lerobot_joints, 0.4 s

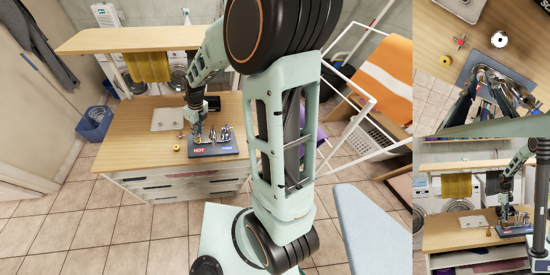R joints -30 27 4 107 -3 46 -23, 427 254 98, 0 0 -100, 85 -53 0, 24. Torso joints 367. Camera -7 146 645, 60 9 -80, 15 -99 0
{"j1.pos": -29.8, "j2.pos": 27.3, "j3.pos": 3.7, "j4.pos": 106.8, "j5.pos": -2.6, "j6.pos": 45.8, "j7.pos": -23.1, "grip.pos": 17, "t1.pos": 367.2}

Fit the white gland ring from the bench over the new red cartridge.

{"j1.pos": -29.8, "j2.pos": 27.3, "j3.pos": 3.7, "j4.pos": 106.8, "j5.pos": -2.6, "j6.pos": 45.8, "j7.pos": -23.1, "grip.pos": 29, "t1.pos": 367.2}
